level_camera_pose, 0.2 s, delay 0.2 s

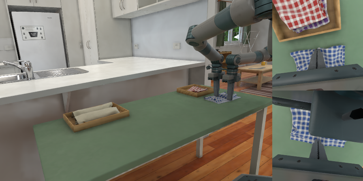R 615 399 1201, 0 100 0, 87 0 50, 2. L 563 399 1293, 3 100 -4, 87 0 49, 2. Base. Camera 413, -1 25 97, 100 5 0
R654600550500600500587500550002 L641600573503600496587500549002 B500500500

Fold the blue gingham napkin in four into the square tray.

R654598550499600502587500550003 L641598574501600497587500549002
